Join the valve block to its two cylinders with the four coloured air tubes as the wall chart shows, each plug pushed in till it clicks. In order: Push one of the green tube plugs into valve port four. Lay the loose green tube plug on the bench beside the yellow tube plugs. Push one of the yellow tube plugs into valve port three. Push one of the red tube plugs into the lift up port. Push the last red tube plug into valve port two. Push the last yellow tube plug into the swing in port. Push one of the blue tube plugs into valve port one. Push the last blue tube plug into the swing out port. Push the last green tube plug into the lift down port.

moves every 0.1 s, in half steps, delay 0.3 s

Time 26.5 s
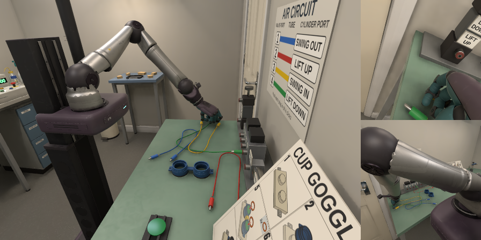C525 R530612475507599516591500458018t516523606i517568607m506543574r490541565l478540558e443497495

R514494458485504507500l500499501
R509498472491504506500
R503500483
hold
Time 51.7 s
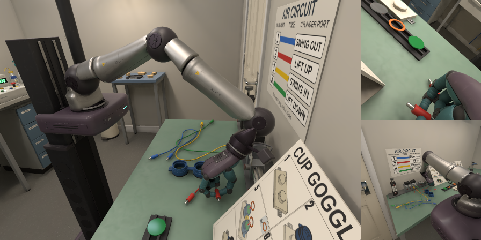C525 R515607349501599489400500493001t517535605i519557607m507545562r490542556l478541551e482509403

R484352524500454500500
R483350528500452500500
R485352536498452500500
R490358551498452502500
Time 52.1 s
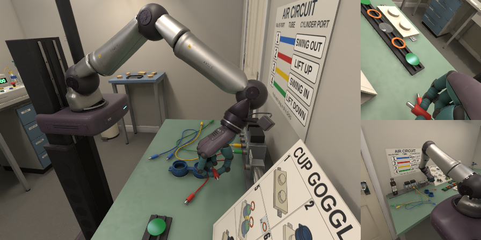C525 R513589352503599489403501475001t517535605i519557607m507545562r490543556l478542551e477494409

R496368572498452502500
R505382593500452502500
R510400610500452500500e419430551
R515418625500454500500
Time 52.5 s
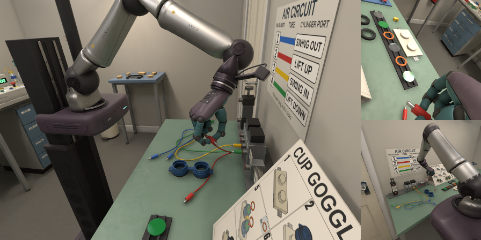C525 R512566358506599490413500450001t518535605i519557607m507545562r490543556l478542551e465476418

R519438635500454500500
R523464642500452500500
R525492644500452500500
R527524642500452500500
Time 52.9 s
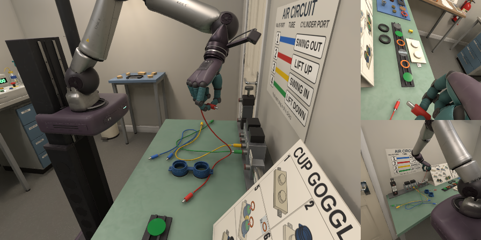C525 R513552372508599491427500432001t518535605i519557607m507545562r490543556l478542551e453464427

R529548635500452500500
R530568629500452500500
R529578625502452500500
R529584623502452500500
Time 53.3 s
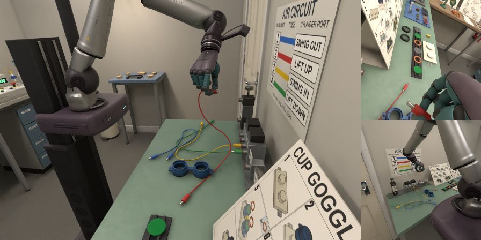C525 R518549398510599494449500414001t518535605i519557607m507545562r490543556l478542551e446460435

R529586623502456500500
R529588621500468498500e544540544
R530592618
R534594616
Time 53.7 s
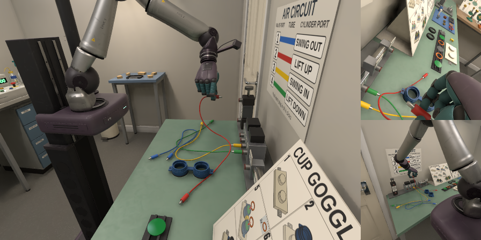C525 R524561417511599497473500404001t518535605i519557607m507545562r490543556l478542551e448462441

R535598611
R536602607502498500500
R539604600
R541602590
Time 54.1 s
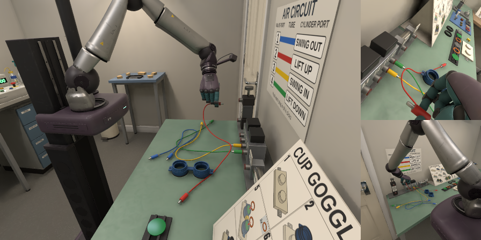C525 R529576436512599497483499401001t518535605i519557607m507545562r490543556l478542551e456469449

R542596575
R541586551
R538570527
R537548509
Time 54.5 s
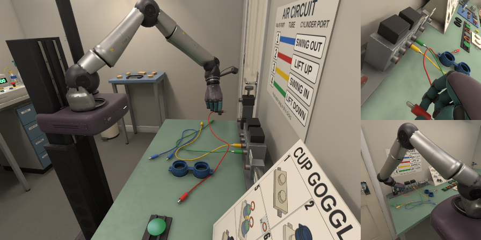C525 R536592452512599498484500401001t518535605i519557607m507545562r490543556l478542551e466483458

R530528498
hold
hold
R502498498
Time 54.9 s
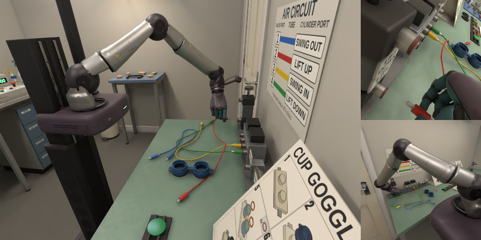C525 R543603457511599498484500401001t518535605i519557607m507545562r490543556l478542551e472496463

hold
hold
hold
hold
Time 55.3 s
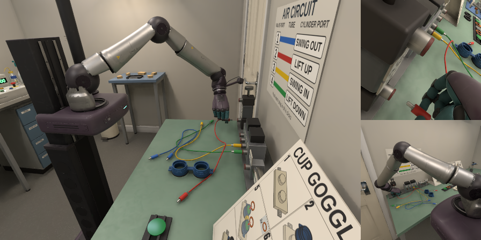C525 R544604456512599498484500401001t518535605i519557607m507545562r490543556l478542551e474499462

hold
hold
hold
hold
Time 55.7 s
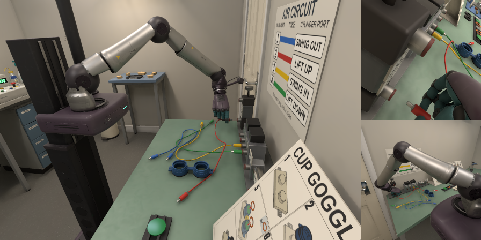C525 R545604456512599498484500401001t518535605i519557607m507545562r490543556l478542551e474499462

hold
hold
hold
hold
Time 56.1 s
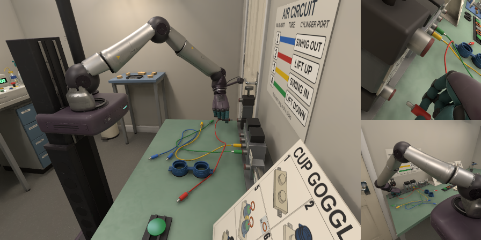C525 R545604456512599498484500401001t518535605i519557607m507545562r490543556l478542551e474499462

hold
hold
hold
hold
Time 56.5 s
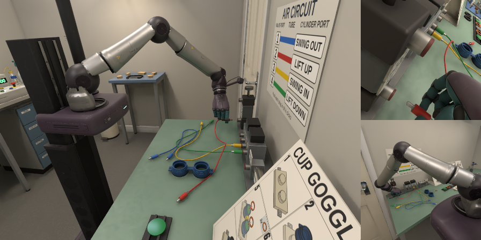C525 R545604456512599498484500401001t518535605i519557607m507545562r490543556l478542551e474499462

hold
R507498494498492498500
R517498492498484498500
R525500491498480498500
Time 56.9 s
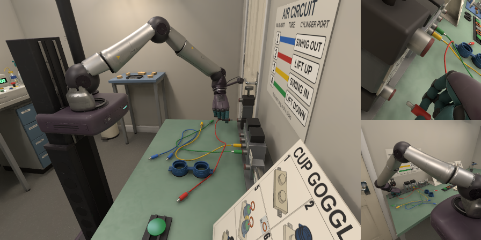C525 R545604456512599498484500401001t518535605i519557607m507545562r490543556l478542551e474499462

R525500491498482498500t503511495i503488492
R521498492
R517498494
R513498495
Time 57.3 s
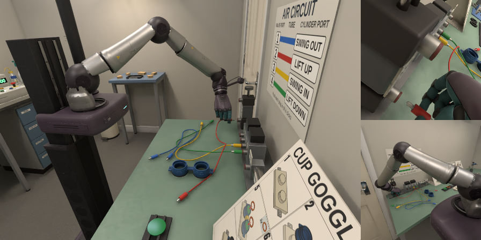C525 R547604456513599498492499400001t518535605i519557607m507545562r490543556l478542551e474499462

R514498497
hold
Rt502513494i503487493
Rt503514493i503486492
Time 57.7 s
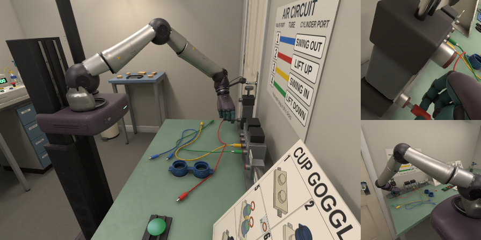C525 R550604455513599498495498400001t518534606i519556607m507545562r490543556l478542551e475500462

hold
Ri503486491
hold
hold
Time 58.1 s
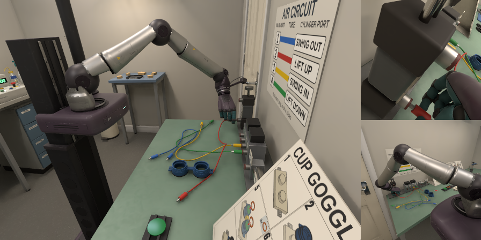C525 R551604455513599498495498400001t517535606i519556607m507545562r490543556l478542551e475501462

R506498499
R510496498
R514496499
R518496498
R520498498
R520496498
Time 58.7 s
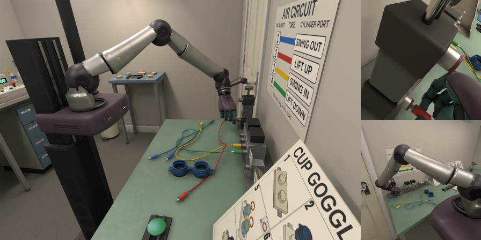C525 R552604455513599498495498400001t517535606i519556607m507545562r490543556l478542551e475502462

R518496498
hold
hold
hold
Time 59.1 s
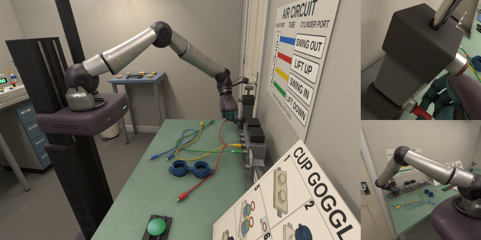C525 R553604454513599498495498400001t516535605i519557607m507545562r490543556l478542551e476503462

R502496500t503511495i502489494e502496491
R494494499t501504498i501496498e498488492
R489492498t500499500i500501500e495484495
R484486499t500496501i500503500
R474472501t500495500i500504499
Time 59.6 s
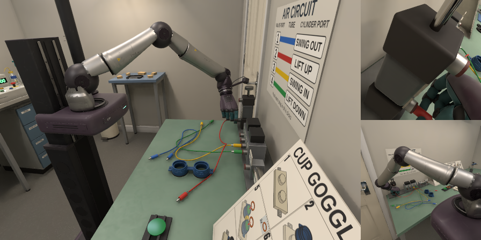C525 R553604454513599497495498400001t516535605i519557607m507545562r490543556l478542551e476504461

R461458498500504500500t500492500i499510499m500499505r500498504l501498503
R450446475500520500500t501494501i499508500m500499506l500499503
R442444444500540502500t501497500m500500506r500498507l500499504
R435454411503556504500m499500506r500500504l500499502
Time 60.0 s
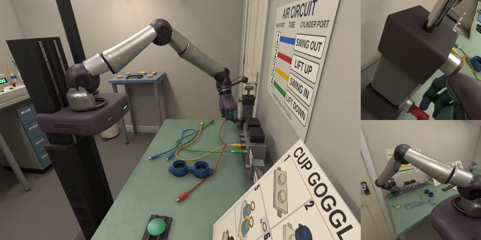C525 R552603454513599498495498400006t516531606i518560607m507545562r490543556l478542551e475500461

R428468388503562504500m499500506r500500504l501498504
R426482376503566504500r500500502
R425490372501566504500r500500502l501499504e504474438
R425496370501566504500r500500502l500500502
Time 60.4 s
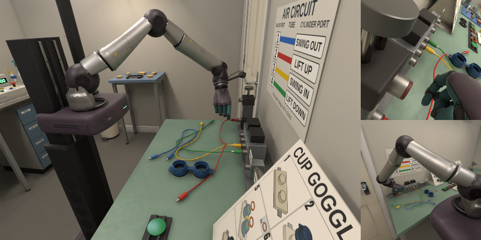C525 R544595448513599496479499402015t517526606i518568607m507544569r490541562l478540555e472492458

R425498370503566504500
R424498368503566504500r500499501
R424496368503568504500
R424498368503568504500
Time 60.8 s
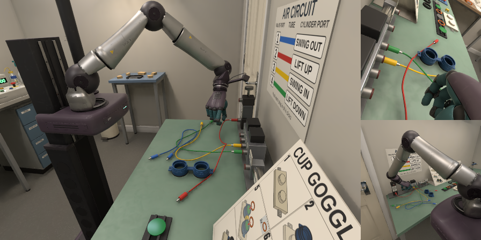C525 R532593429509599493447499415015t517526606i518568607m506544574r490541565l479539559e472487449

R424498368502566502500
R422498369504566501500e501494416
R424498368504566501500e501496412
R424498368504566501500e500500408
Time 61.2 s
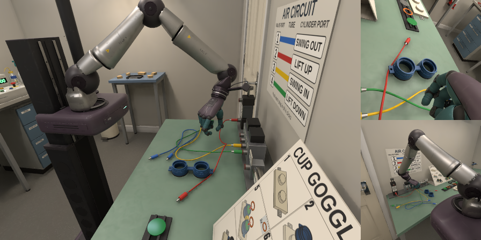C525 R521593409505600492420499440015t517526606i518568607m506544574r490540566l479539559e472484439

R424500368504566501500e500506408
R424504368504566501500e499512406
R425512370504566499500e499520404
R431530381502566500500e503534404
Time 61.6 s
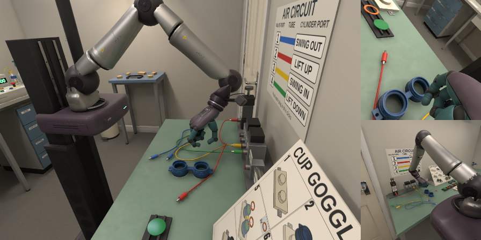C525 R509593388502600493404500472015t517526606i518568607m506544574r490540566l479539559e472483426

R438546398502566500500
R453560422504566499500
R466564446504564497500
R479558468504554497500
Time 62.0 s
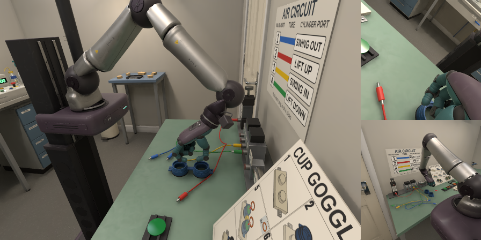C525 R498594369500600495400500508015t517526606i518568607m506544574r490540566l479539559e472486411

R488548482502540498500e512544467
R494530491
hold
hold
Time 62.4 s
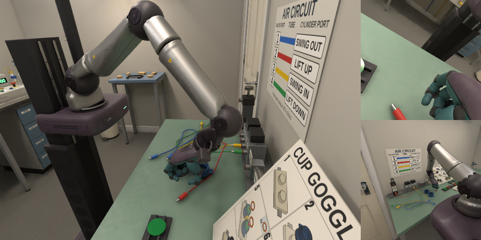C525 R492604358499600497409500541015t517526606i518568607m506544574r490540566l479539559e473494398

hold
hold
hold
hold
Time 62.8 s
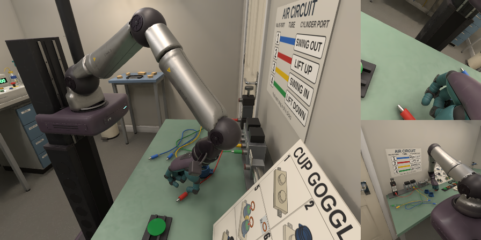C525 R491608357499600498413500550015t517526606i518568607m506544574r490540566l479539559e474498396

hold
R498500502
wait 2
R497510496
R496522493500498500500
R496532491
R496536493500496500500
R497532496
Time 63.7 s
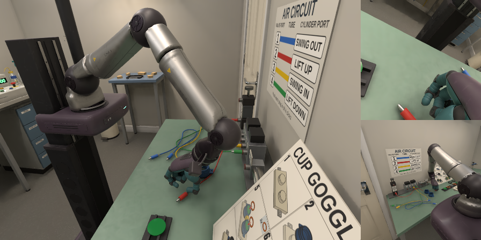C525 R491608357499600497413500550015t517526606i518568607m506544574r490540566l479539559e475498397

R498526498
R498516500
hold
hold
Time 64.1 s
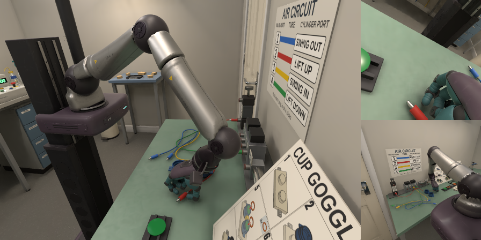C525 R491614356499600498413500549015t517526606i518568607m506544574r490540566l479539559e476502395

Rt500500501i500500502
Rt500502500i500499500
Rt500504500i500497500m500500497r500500498l500501498
Rt500506499i500495499r500500497l501500497
Rt501510497i501491497m500500497l501500497
Rt501514495i502487495m501500497r500500497l501501498
Rt502513495i502488495m501500497r500500497l500500498
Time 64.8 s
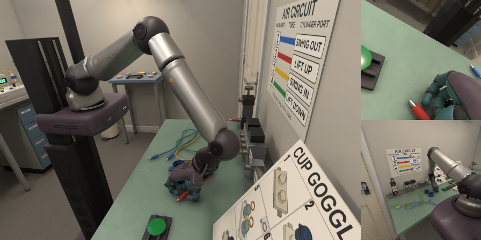C525 R491615356499600497412500548013t517527606i518567606m506544573r490540566l479539559e476503395

R498498500m500500497l500500498
R500478500t502510496i502491497m500500497r500500497l500500498
R508456498t502511496i502490497m500500497l500501498
R537438492t501512495i502488496m500500497r500501497l500501498
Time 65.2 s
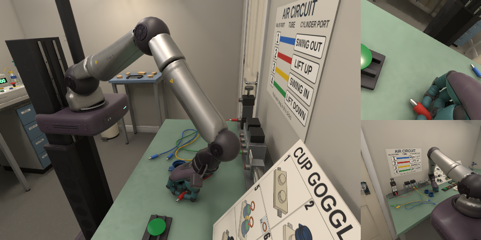C525 R491616356499600497412500548000t518536603i519559604m507544569r490540562l479540556e476503395

R571430488t501512494i501487494l500501498
R600426488t502513493i502486493m500501498
R609418496500498502500t503514493r499501499l500501499
R593402514502482502500
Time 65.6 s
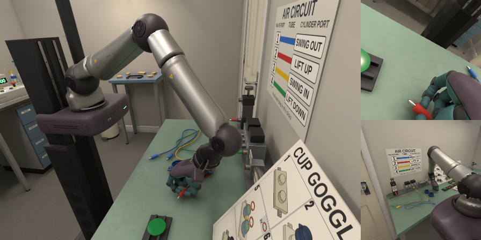C525 R492611356499600497412500548000t518537605i520559606m507544565r490540559l479540553e476501396

R568384533503464504500
R537370554503446504500t503514492r500501499
R514368571501434506500
R493376587500428508500e467394597
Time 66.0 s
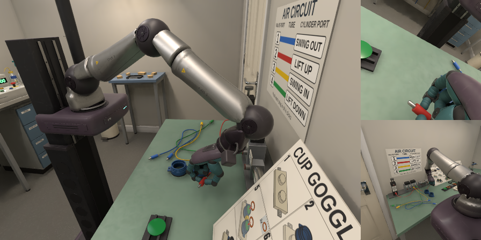C525 R508598354498600498411499546000t517537605i518559607m507545563r490541557l478541552e477504396

R476392601500426508500
R460416616500426508500
R448440627500426508500
R437460633498426509500
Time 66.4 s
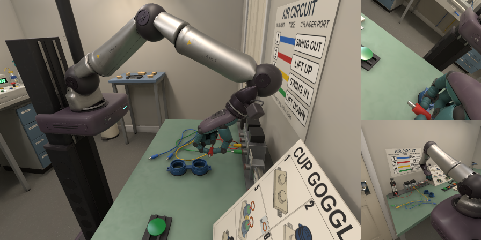C525 R513579364496600498401497516000t517537605i518559607m507545563r490542556l478542551e475492408

R434476638498424509500
R441492641498424509500
R457508639496424509500
R493534628495426507500
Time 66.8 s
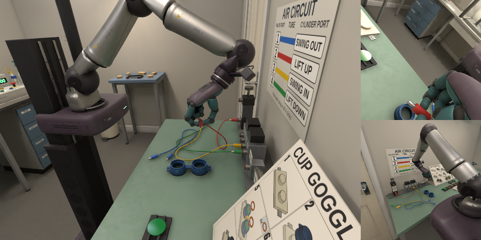C525 R506567383494600495403493476000t517537605i518559607m507545563r490542556l478542551e465475425

R531560610495426507500
R566580583495426505500e541542551
R587594558495426505500
R599600535495426503500
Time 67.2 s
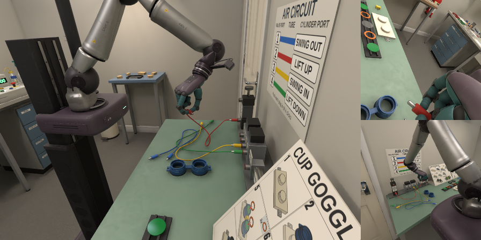C525 R499568404492599490421488440000t517537605i518559607m507545563r490542556l478542551e454466438

R603602516495428503500
R598602499494438501500
R591596486496454499500
R578588480498472498500
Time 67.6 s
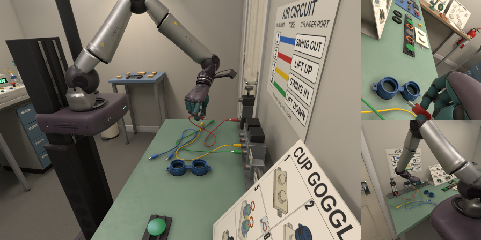C525 R511581415494599485451484414000t517537605i519559607m507545563r490542556l478542551e462474446

R565574479
R549552482
R538532486
R525516491
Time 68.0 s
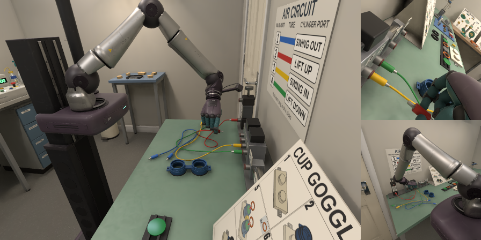C525 R526597415498598481478481404000t517537605i519559607m507545563r490542556l478542551e471486449

hold
hold
hold
hold
